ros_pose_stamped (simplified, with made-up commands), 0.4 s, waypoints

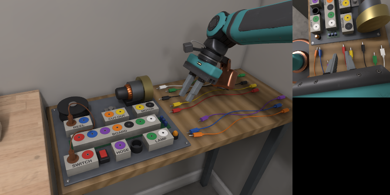R 612 154 60, -17 45 -88, 94 33 -1, 24. Camera 52 408 461, 80 -18 -57, -18 -98 5
pose: {position: {x: 0.6118, y: 0.1542, z: 0.0602}, orientation: {x: -0.561, y: -0.789, z: -0.141, w: 0.205}}
gripper: {position: 0.0240}

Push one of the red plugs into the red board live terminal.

pose: {position: {x: 0.6176, y: 0.1506, z: 0.0482}, orientation: {x: -0.598, y: -0.759, z: -0.158, w: 0.203}}
